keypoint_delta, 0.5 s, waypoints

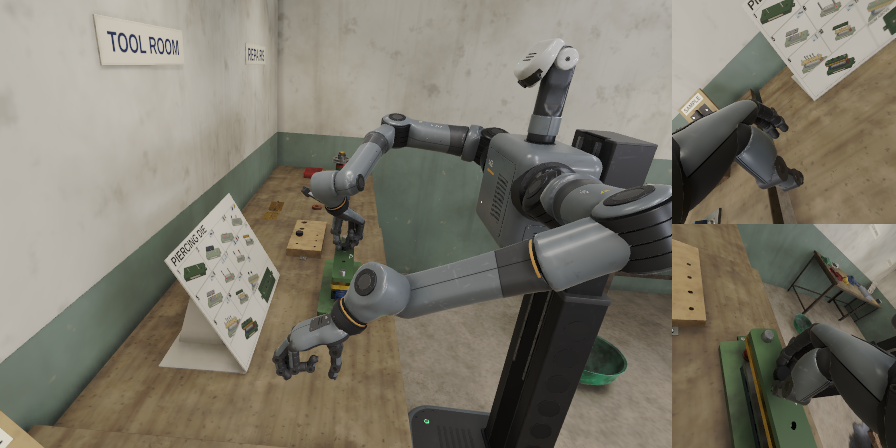R 55 491 1044, -4 100 -4, 75 5 66, 23, tips 17 27 123, 25 66 125, 6 66 124, -13 40 66. L -15 520 560, 0 100 0, 100 0 -6, 65, tips 17 -6 123, 27 -87 125, 6 -87 125, -13 -40 66. Base. Camera 633, 2 38 92, 100 -6 0

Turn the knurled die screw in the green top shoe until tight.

R501500501510502529495499471t502514496i500494498m500495498r500500496 L499500501502499499502500499t500500500i500500500m500499499r500500499 B499500500
